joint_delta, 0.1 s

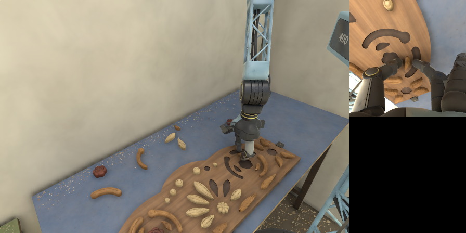R joints 65 80 15 129 28 -33 -14, 291 -243 48, 1 -2 -100, 31 -95 2, 25, tips 0 -26 176, 30 121 160, 0 22 178, -30 120 161. Torso joints 849. Base. Camera 404 424 661, 19 -80 -56, -98 -21 -4

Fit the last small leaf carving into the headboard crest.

R496478502514508508497499t500501500i500503497m500501500r500504497 B500500500
